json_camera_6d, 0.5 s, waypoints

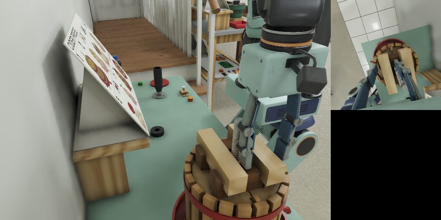R 170 70 430, 5 87 50, -97 17 -20, 58. Base. Camera 1317, -5 -86 -50
{"arm": {"position": [0.170, 0.070, 0.430], "rotation": [0.256, 0.471, -0.844, -0.965, 0.169, -0.199], "gripper": 0.058}, "base": [0.000, 0.000, 0.000]}

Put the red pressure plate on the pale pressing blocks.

{"arm": {"position": [0.155, 0.027, 0.411], "rotation": [0.298, 0.462, -0.835, -0.953, 0.189, -0.236], "gripper": 0.058}, "base": [0.000, 0.000, 0.000]}
